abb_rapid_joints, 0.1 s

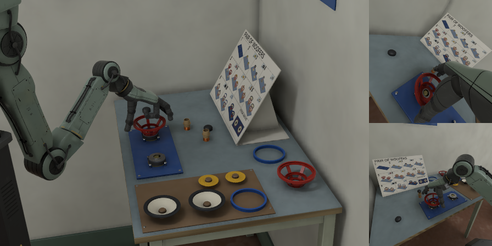R joints 11 5 122 -16 -93 21, 551 -132 67, 0 0 -100, 79 -61 0, 115, tips 22 -8 149, 31 153 135, 6 149 145, -13 49 80. Torso joints 590. Base. Camera -947 -1022 999, 79 39 -48, 42 -91 -5
MoveAbsJ [11.3,5.2,122.3,-15.5,-93.2,20.7], vmax, fine, tool0;
g_MoveTo 115.2;
Set_thumb [22.2,-8.1,148.7];
Set_index [31.1,152.6,134.8];
Set_middle [5.5,148.7,145.5];
Set_ring [-13.4,48.7,79.8];
Set_torso [589.9];
Set_base [0.0,0.0,0.0];

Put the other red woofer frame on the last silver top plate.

MoveAbsJ [13.1,8.5,125.3,-14.6,-99.0,17.6], vmax, fine, tool0;
Set_thumb [22.3,-8.2,148.6];
Set_index [31.0,152.6,134.6];
Set_middle [5.6,148.7,145.4];
Set_ring [-13.4,48.7,79.9];
Set_base [0.3,0.0,0.0];
